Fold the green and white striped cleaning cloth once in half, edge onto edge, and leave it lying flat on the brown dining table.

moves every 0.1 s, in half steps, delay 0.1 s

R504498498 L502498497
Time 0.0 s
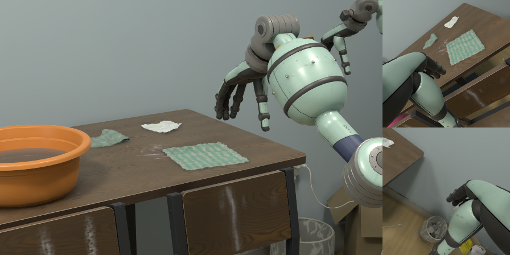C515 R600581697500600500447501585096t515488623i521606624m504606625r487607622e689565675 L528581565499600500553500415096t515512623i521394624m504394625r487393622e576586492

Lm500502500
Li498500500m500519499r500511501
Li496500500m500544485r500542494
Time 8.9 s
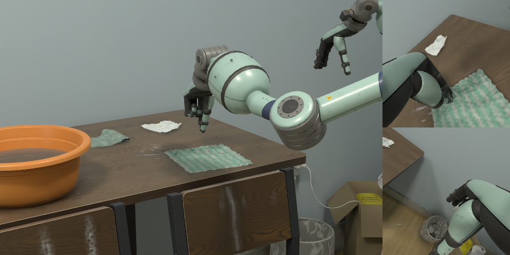C515 R600581697501600499447501584096t515488623i521606624m504606625r487607622e689566675 L505607644500600500538500408000t514458624i517448626m506456569r490459561e554579551

Lt501496499
Lt501496498
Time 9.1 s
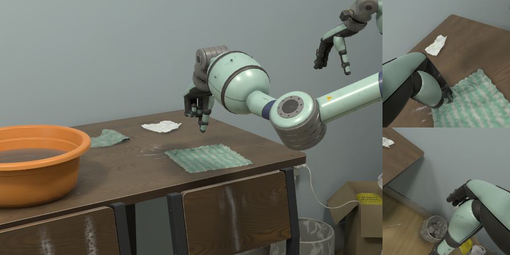C515 R600581697501600499447501584096t515488623i521606624m504606625r487607622e689566675 L505606644500600500538500408000t514458624i518448626m506456569r490459561e554579550

hold
hold
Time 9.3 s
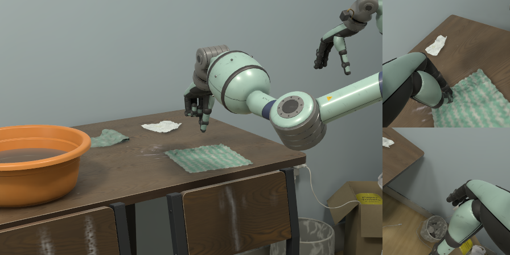C515 R600581697501600499447501584096t515488623i521606624m504606625r487607622e689566675 L506606643500600500538500408000t514459624i518448626m506456569r490459561e554579550

L510502475t500496499
L521506451t500503500i499497500m500500501r500500501
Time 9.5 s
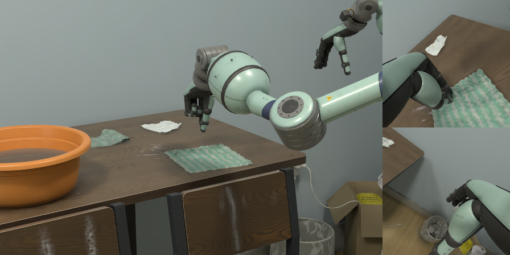C515 R600581697501600499447501584096t515488623i521606624m504606625r487607622e689566675 L506606643500600500538500408000t514459624i518448626m506456569r490459561e554579550

L529510428t500516501i499483502m500500504r500501503
L534512417503498499500t500525500i498478500m500500505r500501505
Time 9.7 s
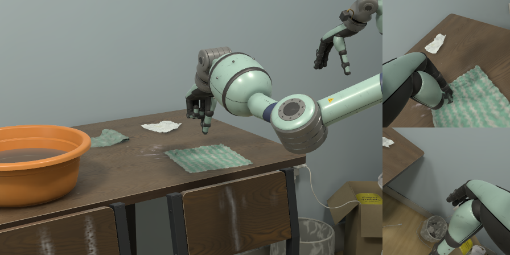C515 R600581697501600499447501584096t515488623i521606624m504606625r487607622e689566675 L507607639500600500538500408000t514460624i518448626m506456569r490459561e554580545

L534514417i498479499m500500504
L531516425
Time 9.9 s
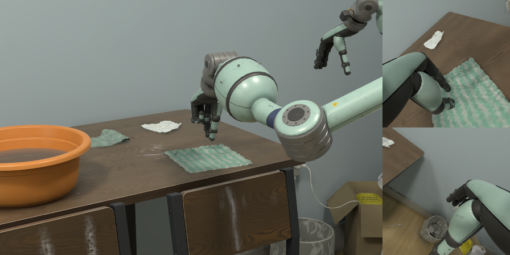C515 R600581697501600499447501584096t515488623i521606624m504606625r487607622e689566675 L511608631500600501539501408013t514473625i517434627m506456572r490460564e554581534

L524516444i499495500
L515512460t501500500i500499500
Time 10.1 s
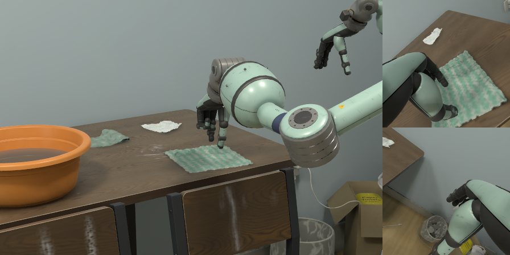C515 R600581697501600499447501584096t515488623i521606624m504606625r487607622e689566675 L514610623500600501539502408028t514483624i516423626m506456574r490460566e556580524

L508506477i500501500
hold
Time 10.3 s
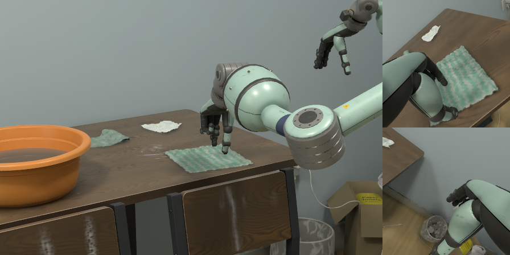C515 R600581697501600499447501584096t515488623i521606624m504606625r487607622e689566675 L516612619500600501539501408030t514484624i515422626m506456574r490460566e556579519

hold
hold
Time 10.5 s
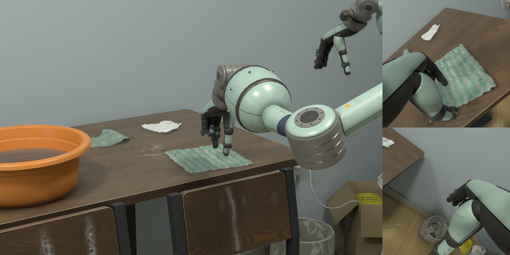C515 R600581697501600499447501584096t515488623i521606624m504606625r487607622e689566675 L516612618500600501539501408029t515483624i515423626m506456574r490460566e556578518

L504510498
L503522499500498500500
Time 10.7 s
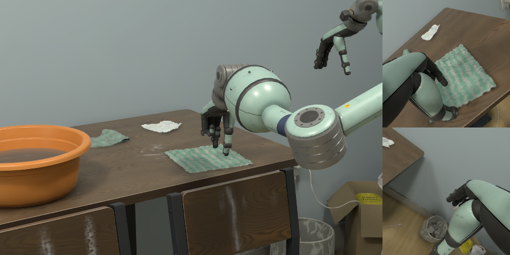C515 R600581697501600499447501584096t515488623i521606624m504606625r487607622e689566675 L516612618500600501539501408029t515483624i515423626m506456574r490460566e556578518

L501534498
L501538498
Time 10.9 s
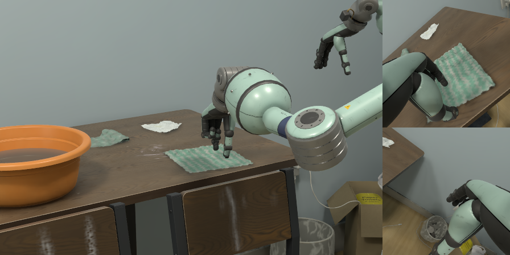C515 R600581697501600499447501584096t515488623i521606624m504606625r487607622e689566675 L516614619500600501539501408029t515483624i515423626m506456574r490460566e557579519

L502536497
L503530495499500502500
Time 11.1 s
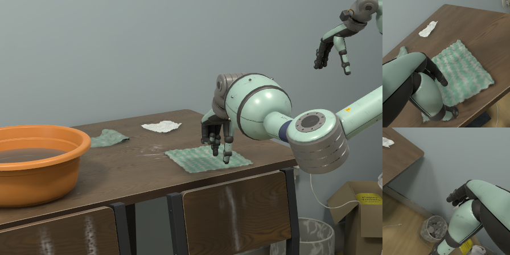C515 R600581697501600499447501584096t515488623i521606624m504606625r487607622e689566675 L516618619500600501539501408029t515483624i515423626m506456574r490460566e558581519

L502522497
L502514497
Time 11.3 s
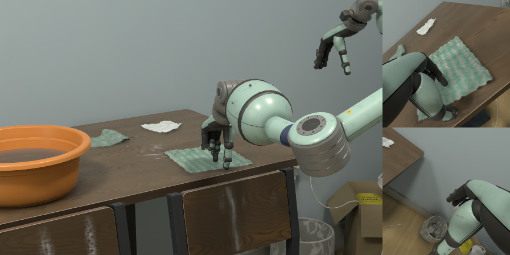C515 R600581697501600499447501584096t515488623i521606624m504606625r487607622e689566675 L516622619500600501539501408029t515483624i515423626m506456574r490460566e558582519

L502514494t500499500
hold
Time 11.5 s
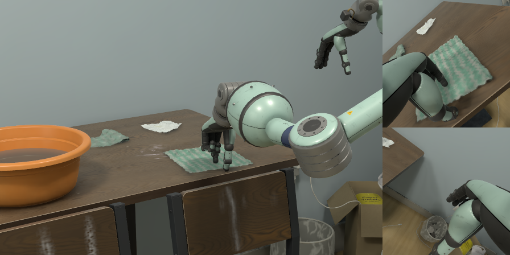C515 R600581697500600500447501584096t515488623i521606624m504606625r487607622e689565675 L516622619499600501539502408028t515483624i515424625m506456574r490460566e559583519

hold
Lt500497501i500503500
Lt500496500i500505500
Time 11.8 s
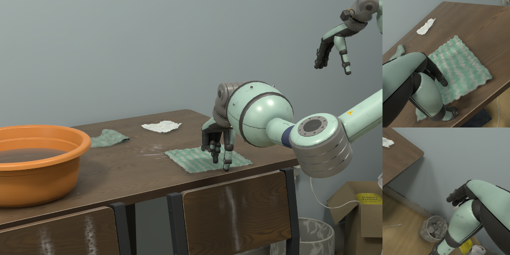C515 R600581697500600500447501584096t515488623i521606624m504606625r487607622e689566675 L516622619499600501539502408028t515483624i515424625m506456574r490460566e559583519

Lt500495500
Lt500495500i500505500
Li500505500
Lt500495500i500506500
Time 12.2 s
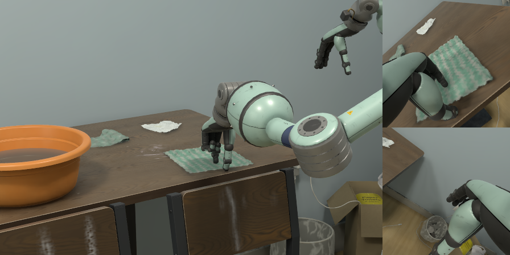C515 R600581697500600499447501584096t515488623i521606624m504606625r487607622e689566675 L516622619499600501539501408025t515482624i515426626m506456574r490460566e559583519

Lt500495500i500506500
Lt500495500i500507500
Lt500494500i500508500
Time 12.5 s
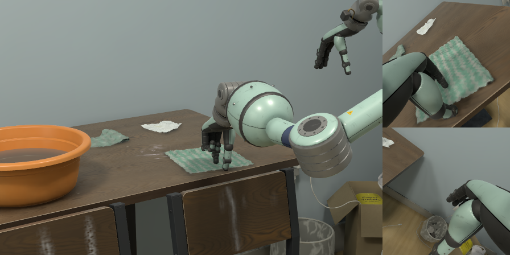C515 R600581697500600500447501584096t515488623i521606624m504606625r487607622e689566675 L516622619499600501539502408023t515481625i515428626m506456574r490460566e559583519

Li501509499
Lt500492499i501510499
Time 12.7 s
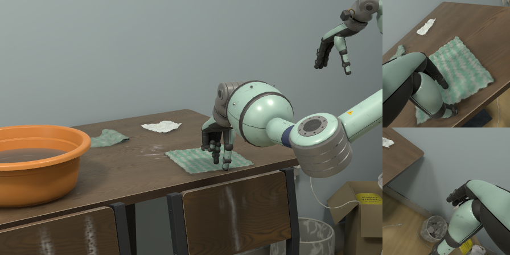C515 R600581697500600500447501584096t515488623i521606624m504606625r487607622e689566675 L516622619499600501539502408022t515480625i514431626m506456574r490460566e559583519

Li501509499
hold
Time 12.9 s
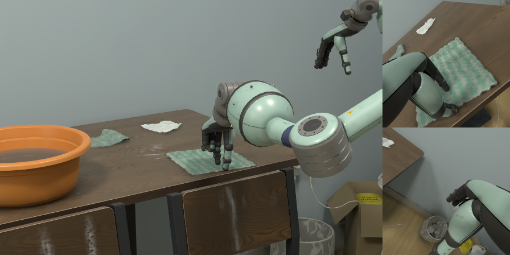C515 R600581697500600500447501584096t515488623i521606624m504606625r487607622e689566675 L516622619499600501539501408017t515479625i515437626m506456574r490460566e558582519

Lt500493500i501505500
Lt500494500i500505500
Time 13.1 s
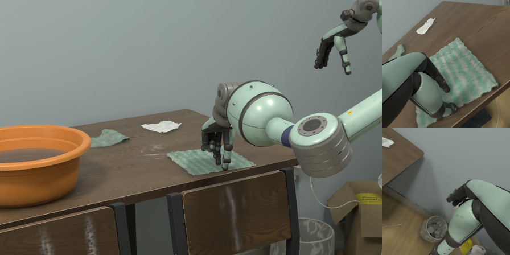C515 R600581697500600500447501584096t515488623i521606624m504606625r487607622e689566675 L516622619499600501539501408014t515477625i515439626m506456574r490460566e558583519

Lt500493500i501506500
Lt500492500i501507500
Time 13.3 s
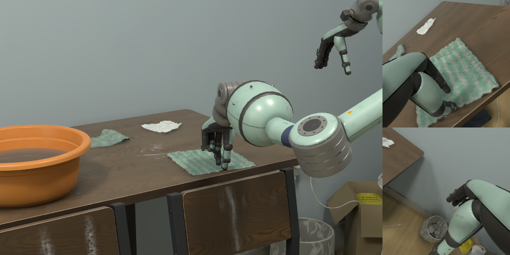C515 R600581697500600500447501584096t515488623i521606624m504606625r487607622e689566675 L516622619499600501539501408011t515475625i516442626m506456574r490460566e558583519

Lt500492499i501507499
Lt500492499i501508498
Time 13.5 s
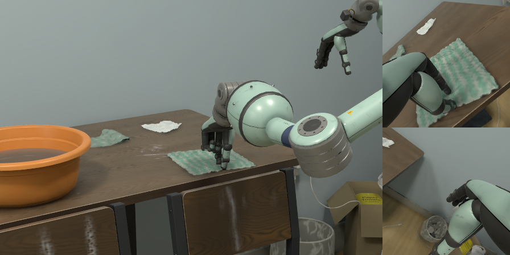C515 R600581697500600500447501584096t515488623i521606624m504606625r487607622e689566675 L516622619499600501539502408006t515471625i516444627m506456574r490460566e558583519

Lt500492499i501507498
hold
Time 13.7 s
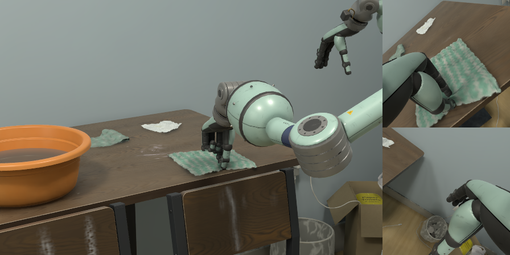C515 R600581697500600500447501584096t515488623i521606624m504606625r487607622e689566675 L516622619499600501539501408001t515469625i517450625m506456574r490460566e558582519

Lt500492499
Lt500491499
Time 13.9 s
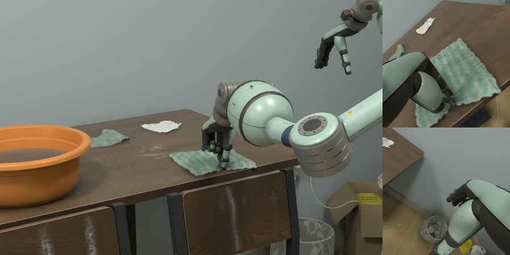C515 R600581697500600500447501584096t515488623i521606624m504606625r487607622e689566675 L516622618499600500539500408000t515469625i517452624m506456574r490460566e558582519

hold
Lt500489499
Lt500488499
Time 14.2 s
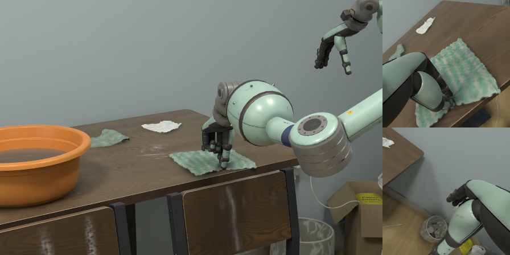C515 R600581697500600500447501584096t515488623i521606624m504606625r487607622e689566675 L516622618499600500539500408000t515468626i517452624m506456574r490460566e558582519

Lt500487498
Lt500486498
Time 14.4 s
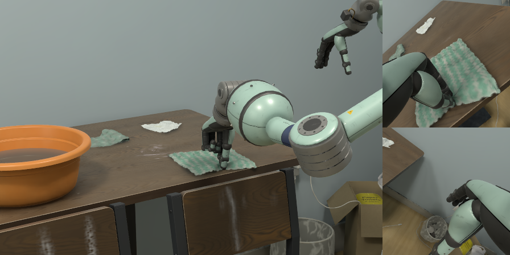C515 R600581697500600500447501584096t515488623i521606624m504606625r487607622e689566675 L516622618499600500539500408000t515467627i517452625m506456574r490460566e558582519

Lt501486496i501504499
Lt502481493i502510496m500500497r500500497
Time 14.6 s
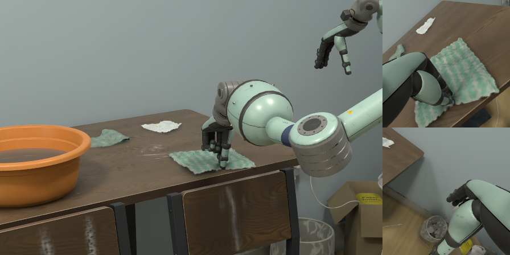C515 R600581697500600500447501584096t515488623i521606624m504606625r487607622e689566675 L516622619499600500539500408000t514464627i517450625m506456574r490460566e558582519

Lt502476492i503517493
Lt502475492m500500497r500500497
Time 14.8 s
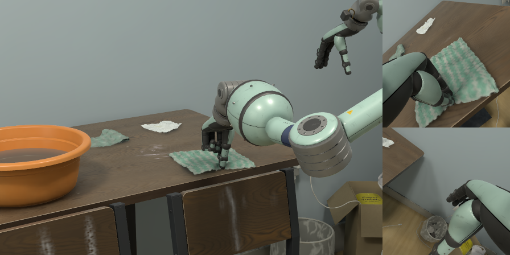C515 R600581697500600500447501584096t515488623i521606624m504606625r487607622e689566675 L516622619499600500539501408000t514464626i518451625m506456572r490460564e558582519

Lm500500497r500500497
Lm500500497
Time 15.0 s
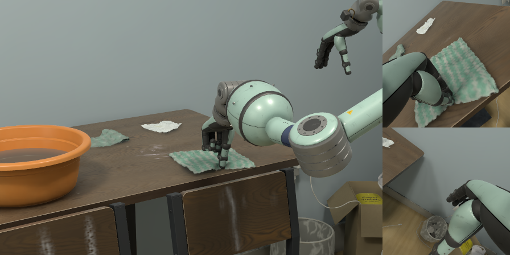C515 R600581697500600500447501584096t515488623i521606624m504606625r487607622e689566675 L516622619499600500539501408000t514463626i517451625m506456571r490460563e558582519

Lm500500497r500500497
Lm500500497r500499497
